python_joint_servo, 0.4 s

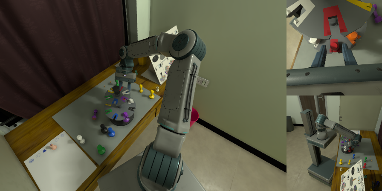R joints 55 51 58 97 -21 77 56, 494 -68 124, -36 35 -86, 72 70 -1, 36. Torso joints 558. Base. Camera -10 110 697, 56 -34 -75, -52 -85 0
arm.servo_j([0.952, 0.883, 1.021, 1.699, -0.363, 1.337, 0.973])
arm.gripper.move(0.036)
torso.move(0.558)
base.move(0.000, 0.000, 0.000)

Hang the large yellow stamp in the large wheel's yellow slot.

arm.servo_j([0.942, 0.942, 1.044, 1.551, -0.545, 1.587, 0.632])
arm.gripper.move(0.038)
